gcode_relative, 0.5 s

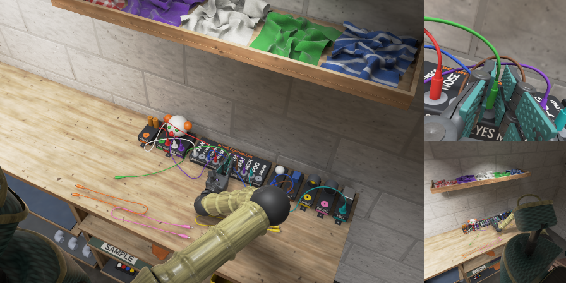R 902 -262 920, 99 -12 1, -12 -99 0, 11. Camera -117 -545 2249, 63 22 -75, 33 -95 0

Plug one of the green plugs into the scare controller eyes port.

G91 G1 X0.3 Y0.1 Z-8.8 A0.0 B0.0 C0.0 S0.0
